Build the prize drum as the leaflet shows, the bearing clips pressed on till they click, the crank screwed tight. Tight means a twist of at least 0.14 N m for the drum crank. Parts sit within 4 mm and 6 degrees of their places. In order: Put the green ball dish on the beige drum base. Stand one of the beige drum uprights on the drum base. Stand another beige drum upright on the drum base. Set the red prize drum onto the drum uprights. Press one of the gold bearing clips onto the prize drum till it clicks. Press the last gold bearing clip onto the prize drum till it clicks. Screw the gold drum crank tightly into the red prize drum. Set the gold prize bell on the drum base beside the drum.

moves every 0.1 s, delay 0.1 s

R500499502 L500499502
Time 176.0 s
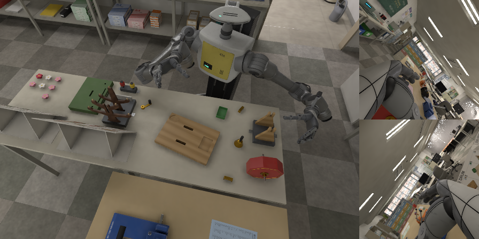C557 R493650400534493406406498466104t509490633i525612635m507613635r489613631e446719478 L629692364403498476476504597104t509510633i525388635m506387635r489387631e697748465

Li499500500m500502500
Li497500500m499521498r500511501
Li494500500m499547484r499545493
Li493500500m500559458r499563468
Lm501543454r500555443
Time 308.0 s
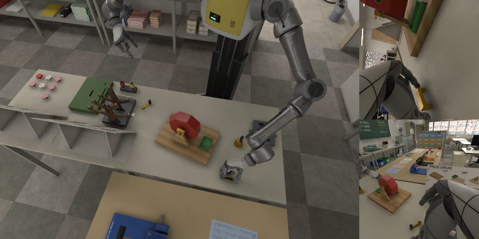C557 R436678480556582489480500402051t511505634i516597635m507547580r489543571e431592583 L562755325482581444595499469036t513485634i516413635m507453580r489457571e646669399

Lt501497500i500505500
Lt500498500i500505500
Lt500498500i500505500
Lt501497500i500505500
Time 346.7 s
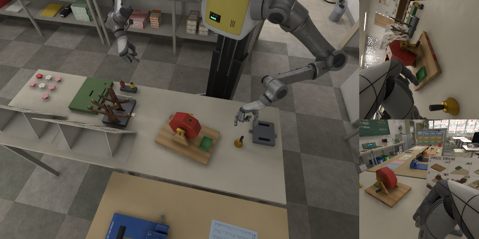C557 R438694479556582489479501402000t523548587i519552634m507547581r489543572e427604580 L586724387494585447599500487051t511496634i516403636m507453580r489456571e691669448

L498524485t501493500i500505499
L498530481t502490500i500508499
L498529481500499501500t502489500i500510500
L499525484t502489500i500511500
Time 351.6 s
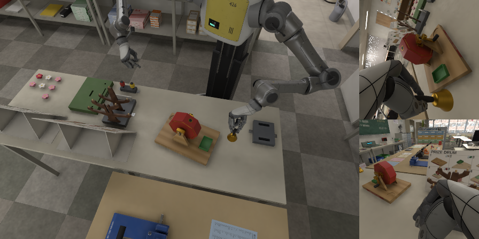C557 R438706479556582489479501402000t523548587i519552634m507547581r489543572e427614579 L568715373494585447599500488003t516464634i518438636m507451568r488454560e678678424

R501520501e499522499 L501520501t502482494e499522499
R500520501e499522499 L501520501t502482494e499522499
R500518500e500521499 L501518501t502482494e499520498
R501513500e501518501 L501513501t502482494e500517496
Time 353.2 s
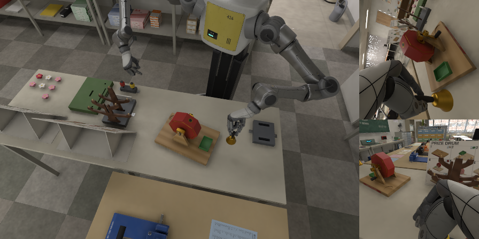C557 R438719479556582489479501402000t523548587i519552634m507547581r489543572e427628579 L565711368494584447599500489003t516464634i518438636m507451568r488454560e676682413

L482433494t502482494
L480434504500499501500t502482494
L476436512500498501500t502482494
L470438517t502482494
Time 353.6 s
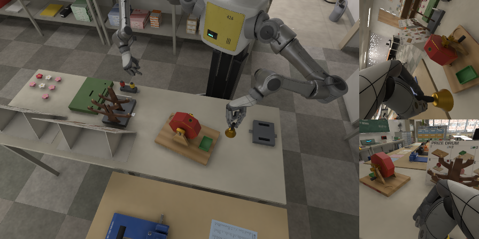C557 R438719479556582489480501402000t523548587i519552634m507547581r489543572e427628579 L557684365495584447600500491003t516464634i518438636m507451568r488454560e667667399

L464445522500498500500t502482494e446479463
L458452527t502482494
L452461533500499501500t502482494
L450470537500498501500t502482494
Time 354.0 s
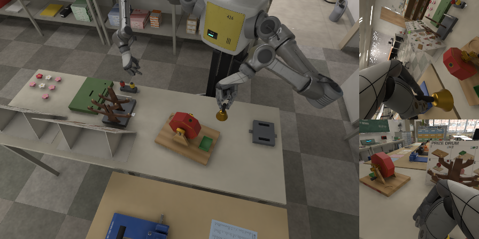C557 R438719479556582489479501402000t523548587i519552634m507547581r489543572e427628579 L542661374497584447600500494003t516464634i518438636m507451568r488454560e645656384

L449482542500498501500t502482494
L448493544500499501500t502482494
L450508545500499501500t502482494
L453522543500498501500t502482494
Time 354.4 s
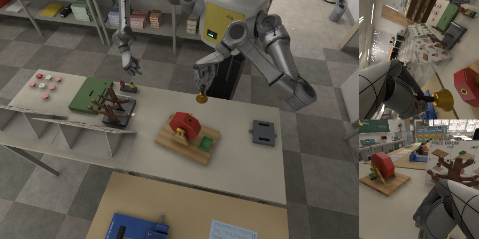C557 R438719479556582489480501402000t523548587i519552634m507547581r489543572e427628579 L520653391498584447600501497003t516464634i518438636m507451568r488454560e612650375

L460536537500498502500t502482494
L466547531t502482494
L474556524500499501500
L479562518500498501500
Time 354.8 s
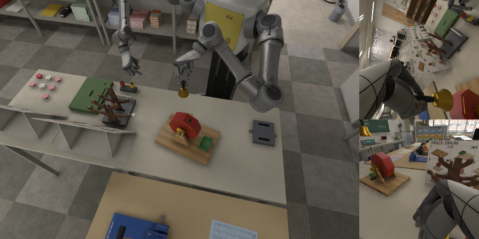C557 R438720479556582489480501402000t523548587i519552634m507547581r489543572e427628579 L502667408499584446600502500003t516464634i518438636m507451568r488454560e587658379

L483566513
L487568509500499501500
L490569506500499501500
L493568505500499501500
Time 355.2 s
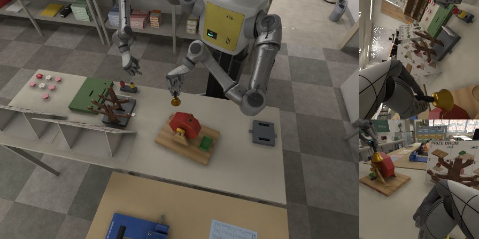C557 R438719479556582489479501402000t523548587i519552634m507547581r489543572e427628580 L493694414500584446600502503003t516464634i518438636m507451568r488454560e582676386

L496564504500499501500e511534515
L499558502e512527512
L501547500
L502536499
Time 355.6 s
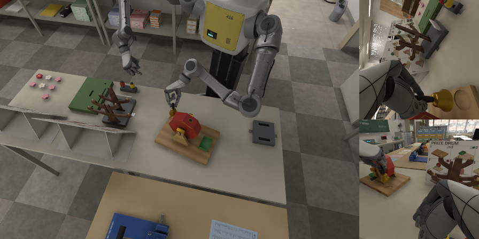C557 R438719479556582489479501402000t523548587i519552634m507547581r489543572e427628580 L490721416501584446600502505003t516464634i518438636m507451568r488454560e585691393

L503520499
L502507499
hold
L502499500500499500500
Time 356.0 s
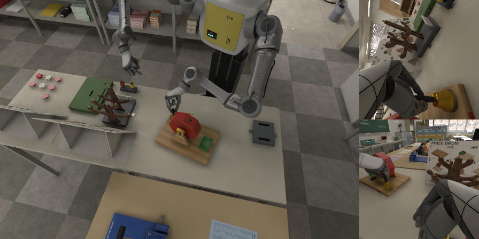C557 R438719479556582489479501402000t523548587i519552634m507547581r489543572e427628580 L490731416500584446600503505003t516464634i518438636m507451568r488454560e588696395

hold
hold
hold
hold
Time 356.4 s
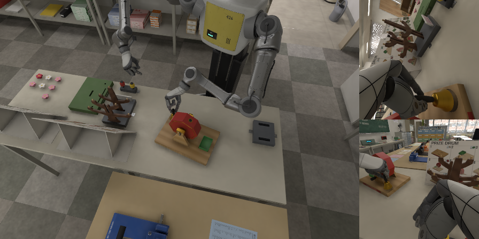C557 R438719479556582489479501402000t523548587i519552634m507547581r489543572e427628580 L490731416501584446600503506003t516464634i518438636m507451568r488454560e588696395

hold
L502499499
hold
hold
hold
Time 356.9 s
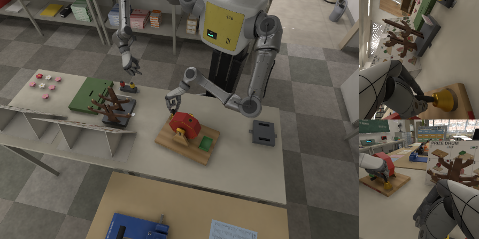C557 R438719479556582489479501402000t523548587i519552634m507547581r489543572e427628580 L490731416501584446600503506003t516464634i518438636m507451568r488454560e588696395

L502501501500500501500
L502503502
L502505501500500501500
L502506500
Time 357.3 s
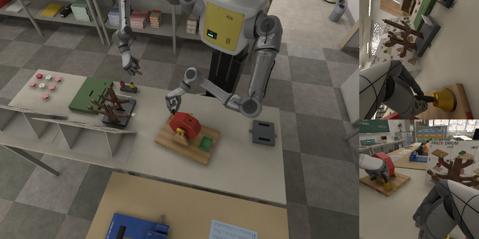C557 R438719479556582489479501402000t523548587i519552634m507547581r489543572e427628580 L490732416500584446600503506003t516464634i518438636m507451568r488454560e588697396

L502507500
L501507501
L501504501
hold
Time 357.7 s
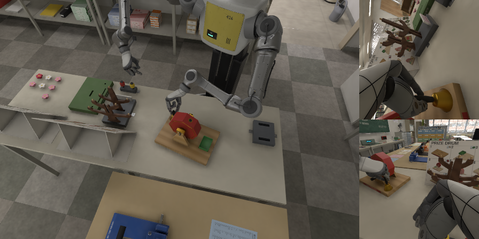C557 R438719479556582489479501402000t523548587i519552634m507547581r489543572e427628580 L490735416500584446600504506003t516464634i518439636m507451568r488454560e589698396

hold
L501501499t502487496i502513495
Lt501495499i501504499
Lt500501500i500499500
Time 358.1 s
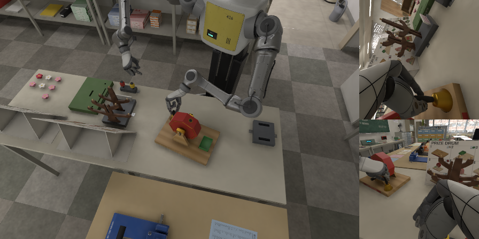C557 R438719479556582489479501402000t523548587i519552634m507547581r489543572e427628579 L490736416500584446600504506003t516464634i518439636m507451568r488454560e589698397

L502500500
L502499501i500499500
L502498501t500501500i500499500
L502497501t500503500i500497500
L502495502t499507499i499492499m500501503r500501503
